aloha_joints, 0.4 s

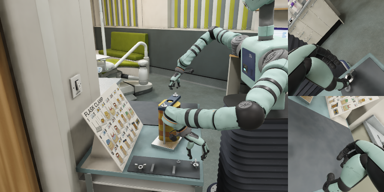R joints 79 94 -106 110 118 -19 -25, 440 -360 880, 0 0 -100, 77 64 0, 21, tips 13 16 91, 14 63 91, 6 36 63. L joints 49 60 -57 90 144 -137 -92, 374 329 821, -1 1 -100, 100 -5 -1, 35, tips 13 -16 105, 18 -63 105, 3 -63 105. Torso joints 258. Base. Camera 500 1138 1396, 10 -93 -35, -100 -9 -4
[0.848, 1.044, -0.998, 1.578, 2.506, -2.393, -1.598, 0.43, 0.013, -0.016, 0.105, 0.018, -0.063, 0.105, 0.003, -0.063, 0.105, 1.381, 1.639, -1.848, 1.911, 2.051, -0.324, -0.429, 0.26, 0.013, 0.016, 0.091, 0.014, 0.063, 0.091, 0.006, 0.036, 0.063, 0.258, 0.000, 0.000, 0.000]

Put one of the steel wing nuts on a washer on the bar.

[0.810, 1.004, -0.969, 1.540, 2.442, -2.372, -1.640, 0.42, 0.013, -0.016, 0.105, 0.018, -0.063, 0.105, 0.003, -0.063, 0.105, 1.381, 1.639, -1.848, 1.911, 2.051, -0.324, -0.429, 0.27, 0.013, 0.015, 0.090, 0.014, 0.063, 0.091, 0.006, 0.036, 0.063, 0.258, 0.000, 0.000, 0.000]
